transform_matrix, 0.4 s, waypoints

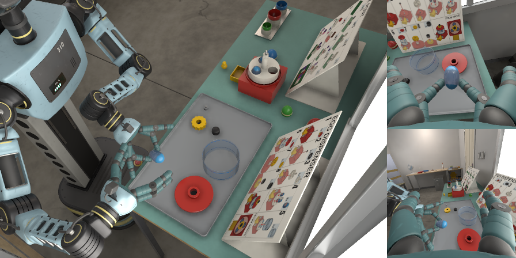R 532 -245 330, 21 98 -7, 97 -21 -13, 112, tips 19 -66 131, 19 66 131, -19 66 131, -19 -66 131. L 478 -137 175, 79 -15 -59, -30 -94 -17, 112, tips 19 92 115, 19 -93 114, -19 -19 131, -19 20 131. Base. Camera 822 -546 1061, -24 50 -83, 94 34 -7
right matrix: 0.137 0.969 0.207 0.532 0.040 -0.215 0.976 -0.245 0.990 -0.125 -0.069 0.330; gripper: 0.112; thumb: 0.019 -0.066 0.131; index: 0.019 0.066 0.131; middle: -0.019 0.066 0.131; ring: -0.019 -0.066 0.131
left matrix: 0.526 -0.304 0.794 0.478 -0.317 -0.937 -0.148 -0.137 0.789 -0.174 -0.589 0.175; gripper: 0.112; thumb: 0.019 0.092 0.115; index: 0.019 -0.093 0.114; middle: -0.019 -0.019 0.131; ring: -0.019 0.020 0.131
base: 0.000 0.000 0.000

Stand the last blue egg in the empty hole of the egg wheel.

right matrix: 0.138 0.969 0.207 0.532 0.042 -0.215 0.976 -0.244 0.990 -0.126 -0.070 0.330
left matrix: 0.309 -0.586 0.749 0.536 -0.824 -0.558 -0.096 -0.035 0.475 -0.588 -0.655 0.201; index: 0.019 -0.094 0.114; middle: -0.019 -0.007 0.127; ring: -0.019 0.007 0.127
